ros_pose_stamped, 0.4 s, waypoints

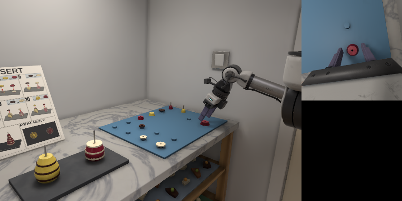R 659 -280 45, 44 3 -90, 6 -100 -1, 56. Base. Camera 174 530 352, 70 -67 -25, -69 -72 2
pose: {position: {x: 0.6588, y: -0.2802, z: 0.0449}, orientation: {x: -0.974, y: -0.027, z: -0.225, w: 0.009}}
gripper: {position: 0.0560}
base: {forward: 0.0000, left: 0.0000, turn_left: 0.000}

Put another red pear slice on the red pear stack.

pose: {position: {x: 0.6583, y: -0.2797, z: 0.0187}, orientation: {x: -0.974, y: -0.027, z: -0.225, w: 0.009}}
